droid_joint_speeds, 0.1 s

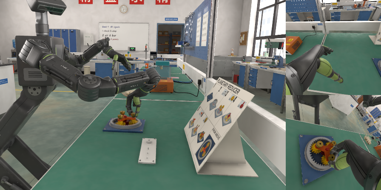R joints 60 30 -51 67 95 -104 -95, 488 -176 69, 0 1 -100, -61 79 1, 21, tips 15 27 125, 24 64 126, 6 63 126, -10 40 66, -21 39 60. L joints 22 69 0 127 74 -73 63, 438 273 253, 12 -53 -84, -98 -22 -1, 96, tips 15 12 123, 21 -106 124, 4 -106 125, -13 -107 122, -28 -104 102. Torso joints 404. Base. Camera 399 -1332 399, 11 97 -20, 99 -11 2

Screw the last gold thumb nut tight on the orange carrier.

[-0.26, 0.30, 0.25, 0.51, -0.03, 0.56, 0.98, 0.94, 0.005, 0.047, -0.011, 0.000, 0.000, 0.000, 0.000, 0.000, 0.000, 0.000, 0.000, 0.000, 0.000, 0.000, 0.000, 0.00, 0.00, -0.01, 0.00, 0.00, 0.00, 0.00, 0.00, 0.000, 0.000, 0.000, 0.000, 0.000, 0.000, 0.000, 0.000, 0.000, 0.000, 0.000, 0.000, 0.000, 0.000, 0.000, 0.001, 0.000, 0.000, 0.00]
